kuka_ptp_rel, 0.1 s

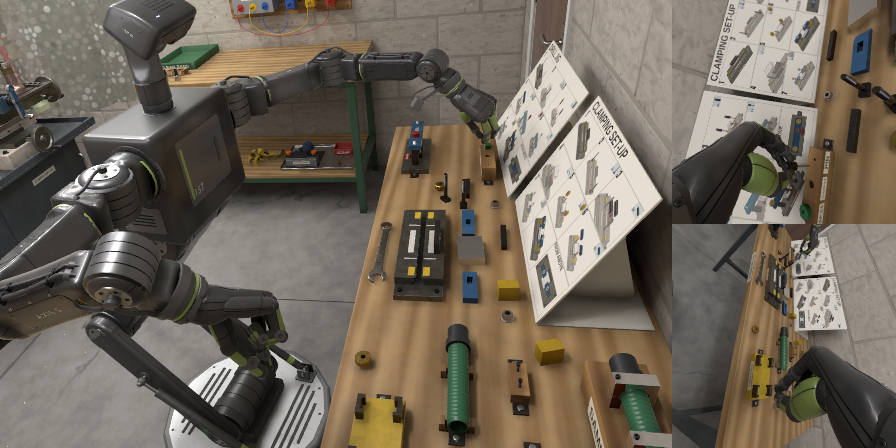R joints 81 86 -60 95 110 -74 -65, 454 -450 201, 35 -20 -91, 40 91 -4, 0, tips 14 38 123, 19 48 125, 6 44 68, -10 41 60, -22 40 55. L joints 90 61 -85 75 77 -52 -22, 627 443 120, 22 37 -90, -86 51 0, 7, tips 15 -36 124, 24 -57 125, 7 -58 125, -10 -41 57, -22 -41 52. Torso joints 383. Base. Camera 748 -837 703, -34 77 -54, 94 33 -12

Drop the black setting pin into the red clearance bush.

R: PTP_REL {A1 -0.01, A2 -0.03, A3 -0.01, A4 -0.05, A5 -0.01, A6 0.00, A7 -0.02}
L: PTP_REL {A1 0.39, A2 4.11, A3 0.78, A4 4.75, A5 -0.06, A6 -1.08, A7 0.00}
L: GRIP(0.0)
